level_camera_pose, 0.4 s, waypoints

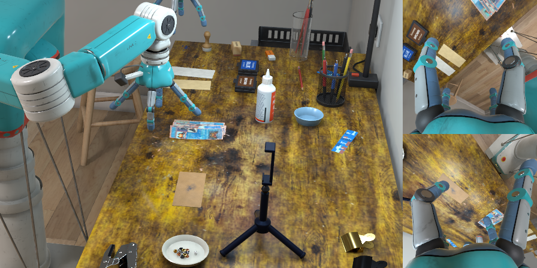R -85 693 1312, -1 100 0, 10 0 99, 91, tips 0 -55 123, 94 0 111, 0 49 123, -94 0 111. L -50 628 1725, 0 100 0, -13 0 -99, 126, tips 0 73 123, 73 0 123, 0 -73 123, -73 0 123. Camera 873, 1 49 87, 100 -2 0
R479673578499600500510500599091t500500500i500500500m500500500r500500500 L487657681500600500487500401126t500500500i500500500m500500500r500500500

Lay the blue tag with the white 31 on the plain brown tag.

R485681599499600501509499600065t500513499i502500498m500487494r498500498 L487657690500600500487500401126
